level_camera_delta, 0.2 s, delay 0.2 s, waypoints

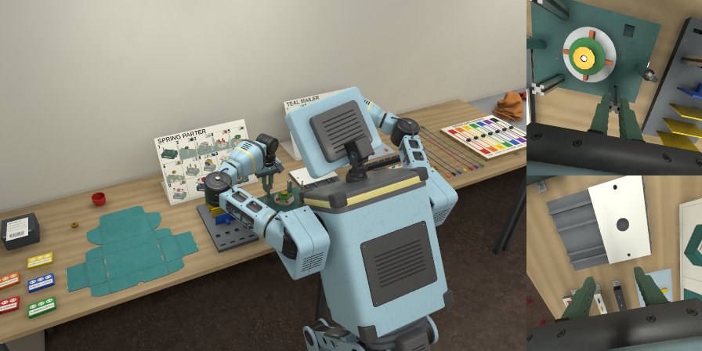R 301 1023 1656, 0 100 -1, -40 1 92, 60. L 5 1081 1430, 1 100 -1, -91 0 -41, 15. Base. Camera 2002, -1 58 81, 100 1 0

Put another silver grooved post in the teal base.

R500500500 L500505500500500501491 B500500500
